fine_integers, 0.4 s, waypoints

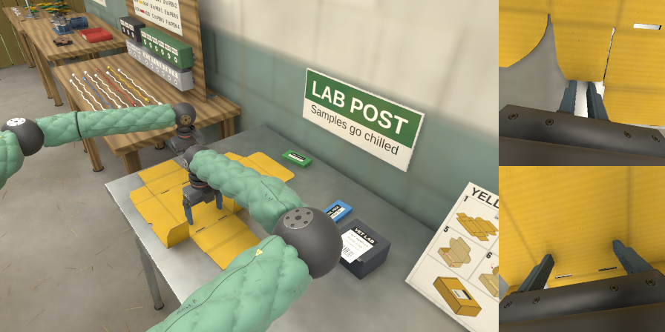R 769 113 15, 0 -1 -100, 98 -19 0, 99. L 935 364 12, 1 0 -100, -93 36 -1, 18. Base. Camera 244 -524 787, 62 53 -59, 64 -77 -1
76941,11266,1477,24192,19988,-65,9937,93464,36391,1216,-17789,25807,-36,1776,0,0,0

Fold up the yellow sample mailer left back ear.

76836,11341,140,24183,20022,-87,9999,92926,35825,1775,-19975,23271,-1401,1766,-6,-2,-4
